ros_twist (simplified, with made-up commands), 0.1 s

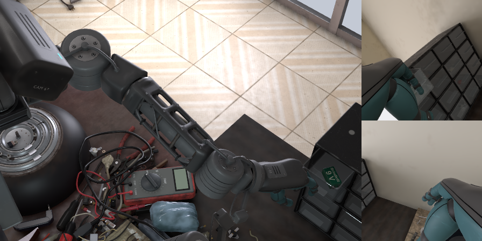R 402 -337 365, 39 20 -90, 30 -95 -8, 96, tips 15 -12 123, 21 106 124, 4 106 125, -13 107 122. L 643 -161 225, 41 -14 -90, -87 25 -43, 21, tips 15 -22 124, 15 -72 125, 6 -44 74, -10 -40 66. Base. Camera 119 -553 1262, 31 53 -79, 86 -51 0

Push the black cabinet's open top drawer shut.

right_twist: {linear: {x: 0.000, y: 0.000, z: 0.000}, angular: {x: 0.00, y: 0.00, z: 0.00}}
right_gripper: {position: 0.096}
right_thumb: {thumb_x: 0.000, thumb_y: 0.000, thumb_z: 0.000}
right_index: {index_x: 0.000, index_y: 0.000, index_z: 0.000}
right_middle: {middle_x: 0.000, middle_y: 0.000, middle_z: 0.000}
right_ring: {ring_x: 0.000, ring_y: 0.000, ring_z: 0.000}
left_twist: {linear: {x: 0.122, y: 0.036, z: 0.002}, angular: {x: 0.00, y: 0.00, z: 0.00}}
left_gripper: {position: 0.021}
left_thumb: {thumb_x: 0.000, thumb_y: 0.000, thumb_z: 0.000}
left_index: {index_x: 0.000, index_y: 0.000, index_z: 0.000}
left_middle: {middle_x: 0.000, middle_y: 0.000, middle_z: 0.000}
left_ring: {ring_x: 0.000, ring_y: 0.000, ring_z: 0.000}
cmd_vel: {linear: {x: 0.000, y: 0.000}, angular: {z: 0.00}}
